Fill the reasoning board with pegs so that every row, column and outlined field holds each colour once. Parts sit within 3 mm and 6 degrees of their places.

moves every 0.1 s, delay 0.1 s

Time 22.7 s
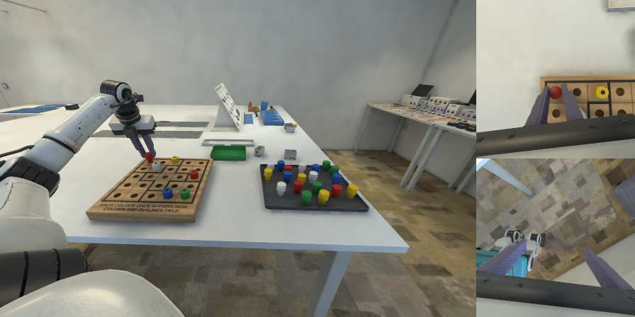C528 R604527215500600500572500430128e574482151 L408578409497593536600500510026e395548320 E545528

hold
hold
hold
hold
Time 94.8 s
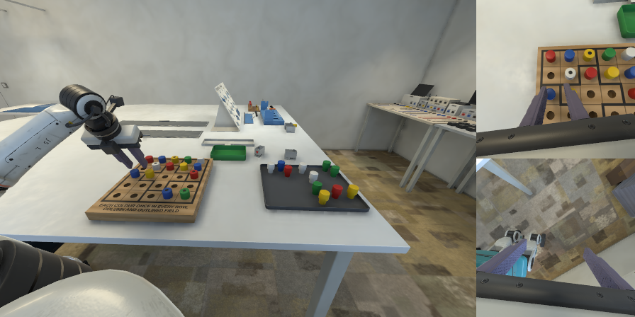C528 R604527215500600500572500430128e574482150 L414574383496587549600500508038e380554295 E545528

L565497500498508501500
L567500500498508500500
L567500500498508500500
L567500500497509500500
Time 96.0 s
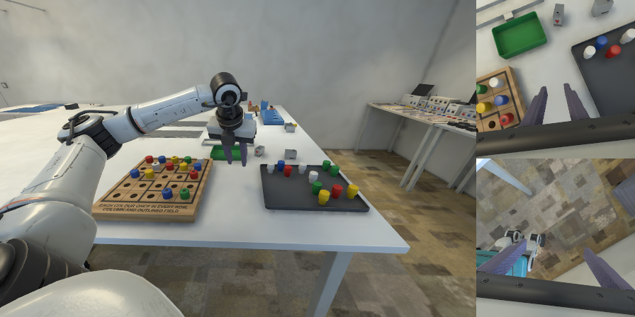C528 R604527215500600500572500430128e574482150 L501572383510591539596502471038e421533338 E545528

L566501501498509500500
L567500500498508500500
L567500500499508500500
L566499501499509500500
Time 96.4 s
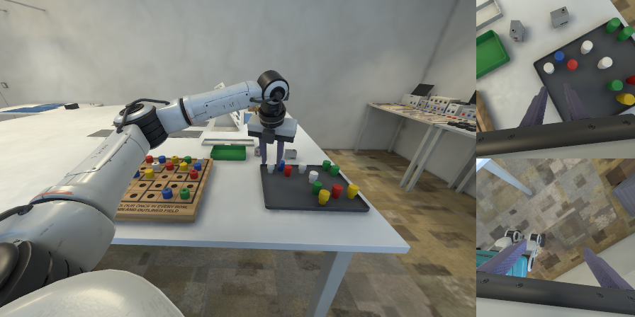C528 R604527215500600500572500430128e574482150 L530572383514593534592501460038e446528343 E545528

L565500501499509499500
L560503501499508499500
L551506500499506500500
L535509501500504500500
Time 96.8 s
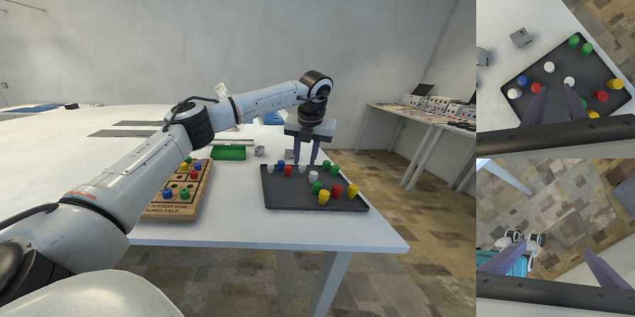C528 R604527215500600500572500430128e574482150 L557573383517594529586500449038e473527340 E545528

L520510502501503499500
L508507502
L501503501
hold
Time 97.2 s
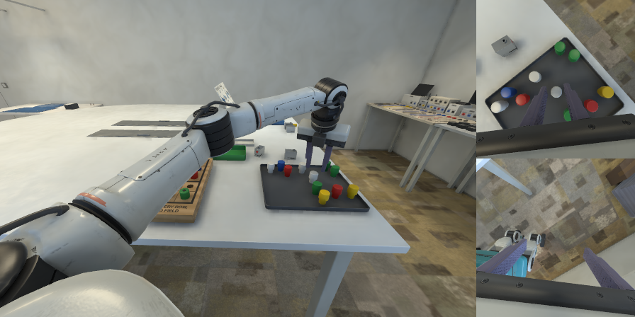C528 R604527215500600500572500430128e574482150 L565577383518594529584500446038e484528336 E545528

hold
hold
hold
L500509500
L501518500
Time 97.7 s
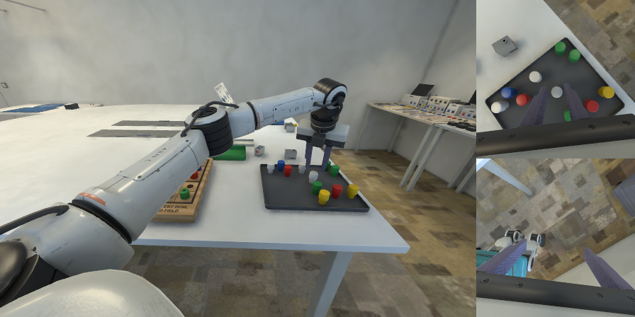C528 R604527215500600500572500430128e574482150 L565578383519594529584500446038e483529337 E545528

L500519500
L500514500
L500507500
L500502500
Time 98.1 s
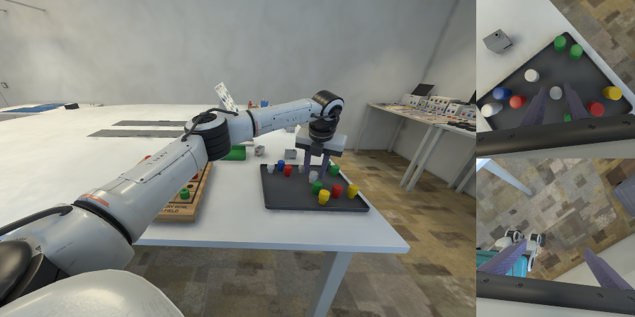C528 R604527215500600500572500430128e574482150 L565584383519594529584500446038e483532337 E545528

hold
hold
L500500500499500500479
hold
hold
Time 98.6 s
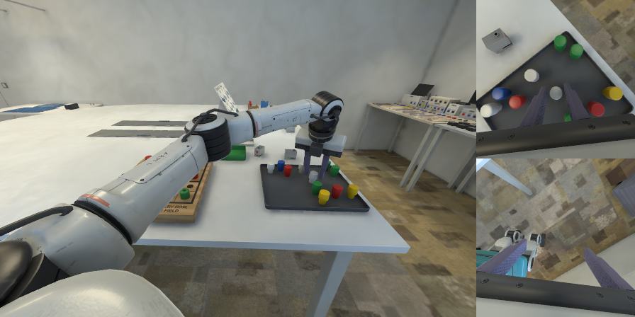C528 R604527215500600500572500430128e574482150 L565584383519594529584500446038e483532338 E545528

hold
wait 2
L500495500
L500485500
L494472500
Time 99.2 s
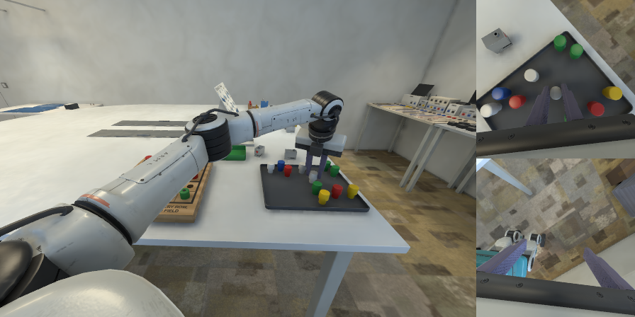C528 R604527215500600500572500430128e574482150 L565584383519594528584500446026e483531337 E545528

L484460500500499500500
L468462500500497500500
L450475499500495500500
L438489500500494500500
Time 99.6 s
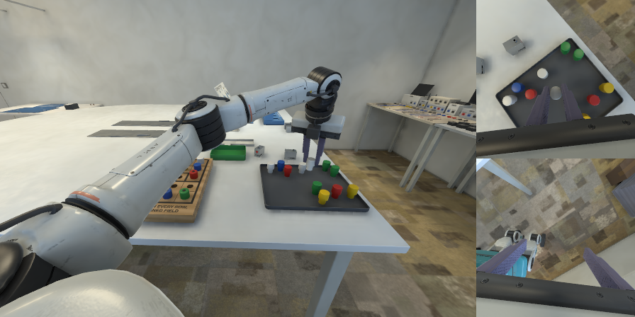C528 R604527215500600500572500430128e574482150 L558569383518594529585500448026e477525339 E545528

L434497500499493501500
L434501499499493501500
L435501499499493501500
L435501499499493501500e443505495
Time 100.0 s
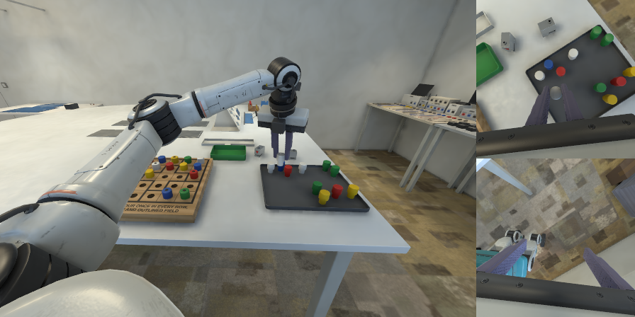C528 R604527215500600500572500430128e574482150 L531566383516594532590500456026e451526343 E545528

L434501499499493501500
L434501499499493500500
L435501499499493500500
L434501499499493501500
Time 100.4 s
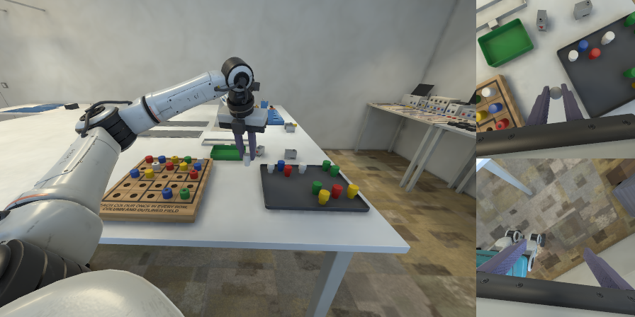C528 R604527215500600500572500430128e574482150 L502566383513594533594499465026e427530340 E545528

L434501499499493501500
L435500499500493501500
L435501499500493501500
L439502499500494501500
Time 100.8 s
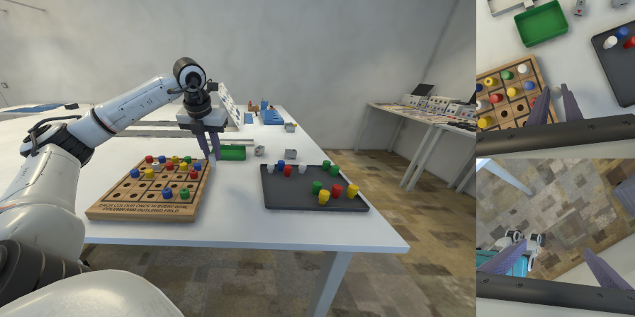C528 R604527215500600500572500430128e574482150 L474566382509594534597499475026e407536330 E545528

L446504499499495501500
L458506500499496501500
L473509500500497500500
L487509500
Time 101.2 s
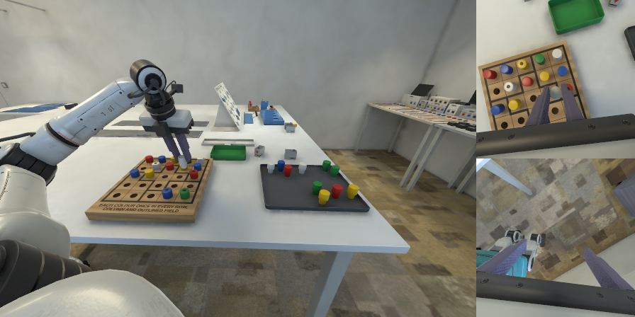C528 R604527215500600500572500430128e574482150 L450568381506594533599500483026e395542320 E545528

L495505500500499501500
L499501500
hold
hold
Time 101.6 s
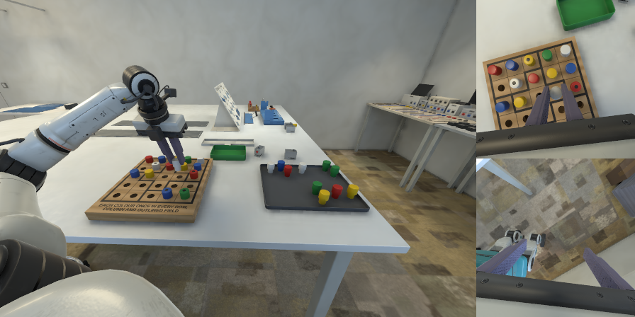C528 R604527215500600500572500430128e574482150 L447570381505594534599500485026e392543317 E545528

L500507500
L500513500
L500514500
L501512500
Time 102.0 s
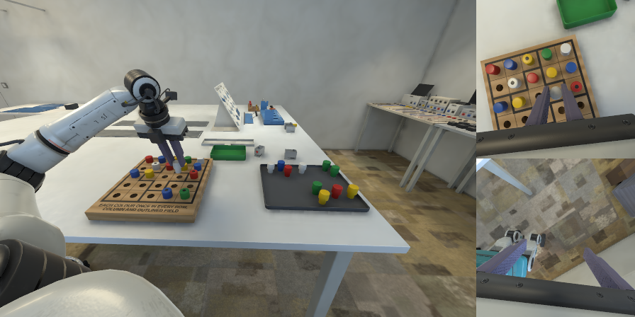C528 R604527215500600500572500430128e574482150 L447574381505594534599500485026e391544316 E545528

L501509500
L500507500
L500506500
L500507500
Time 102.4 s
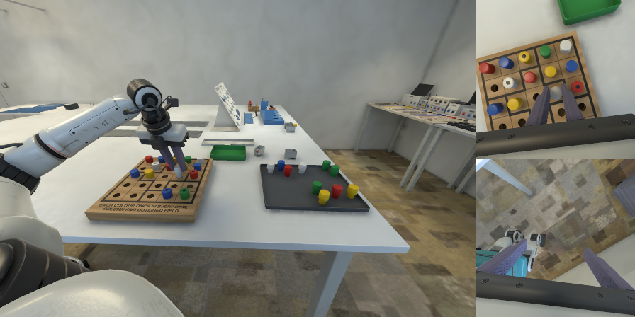C528 R604527215500600500572500430128e574482150 L447578381505594534599500485026e390544315 E545528

L500509500e499506497
L500510500e497504497
L500507500e498502497
hold
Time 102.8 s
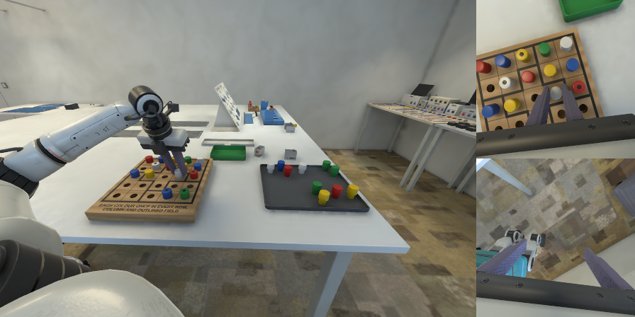C528 R604527215500600500572500430128e574482150 L447581381505594534599500485026e390545314 E545528

hold
L500500500
L500500500500500500512
hold
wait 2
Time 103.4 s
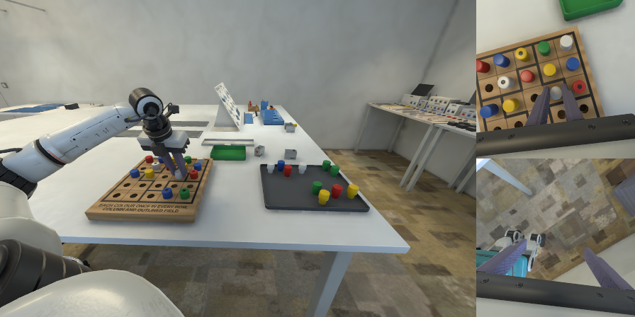C528 R604527215500600500572500430128e574482150 L447582381505594534599500484026e390546314 E545528

hold
hold
L500498500
L500491500
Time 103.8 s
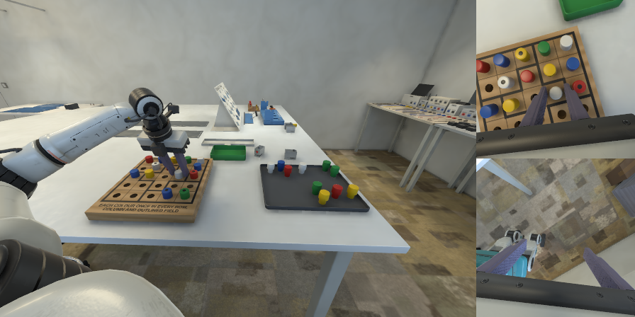C528 R604527215500600500572500430128e574482150 L447582381505594534599500485038e390546314 E545528

L503483500
L519479498500502500500
L537480496500504500500
L551488494500506500500
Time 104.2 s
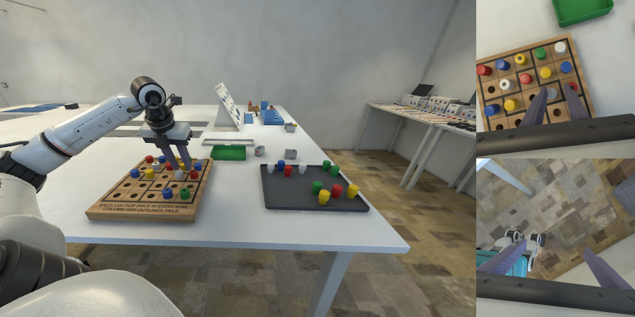C528 R604527215500600500572500430128e574482150 L453575381506594534598500482038e392544317 E545528

L558496493500507500500
L561499493500507500500
L562500492500507500500
L562500492500507499500e538484523
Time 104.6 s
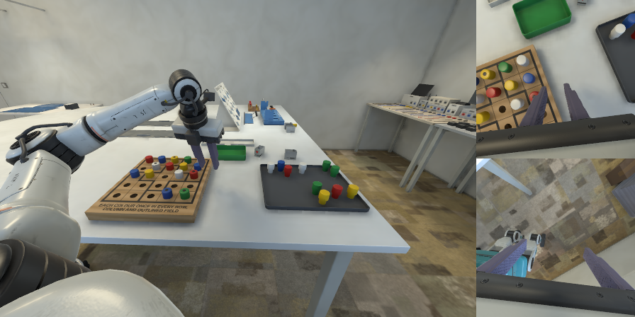C528 R604527215500600500572500430128e574482150 L478572378509594533596501473038e405538329 E545528

L561500492500508499500
L560499493500508499500
L561500493500507500500
L561500493500507499500
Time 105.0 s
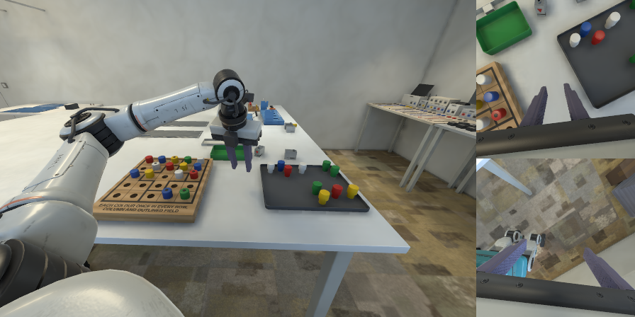C528 R604527215500600500572500430128e574482150 L504572375513594531593500462038e423531338 E545528

L561500492500508499500
L560500492500508499500
L561500493501507499500e550490502
L561500493501507499500
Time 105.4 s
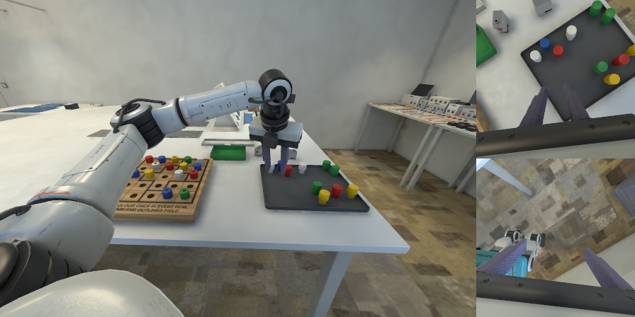C528 R604527215500600500572500430128e574482150 L531573371516594529588500452038e445528343 E545528

L559500493501507499500
L553503493500507500500
L544505495500506500500
L529509497
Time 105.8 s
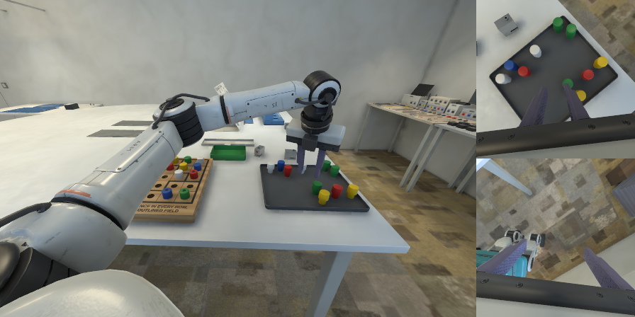C528 R604527215500600500572500430128e574482150 L555573368518594527583500443038e467525341 E545528

L516510499501502499500
L507507500
hold
hold
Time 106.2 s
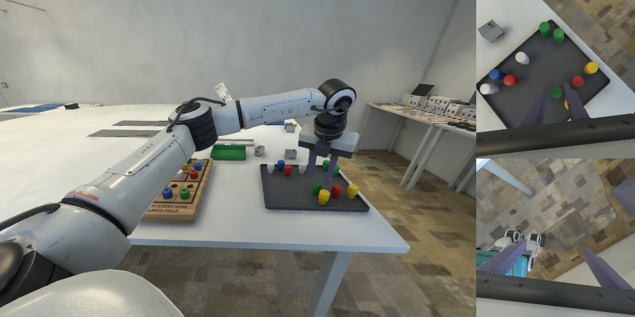C528 R604527215500600500572500430128e574482150 L562577367520594528581500441038e475526339 E545528

hold
L499509500
L499518500
L499519500
L500514500
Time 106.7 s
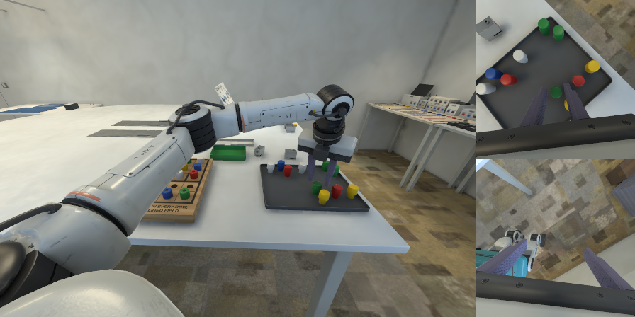C528 R604527215500600500572500430128e574482150 L562581367520594528581500441038e475528340 E545528

L500507500
hold
hold
L500500500500500500479
hold
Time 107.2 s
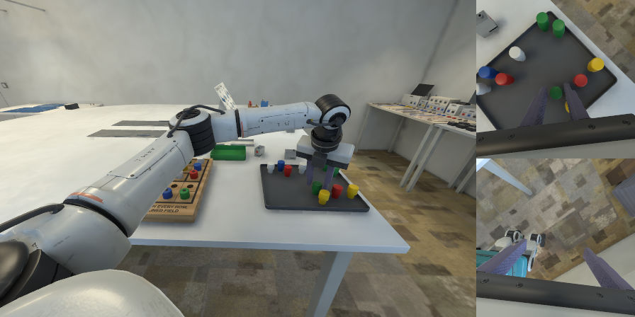C528 R604527215500600500572500430128e574482150 L562584367520594528581500441038e474530340 E545528

hold
hold
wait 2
L500498500
L500490500
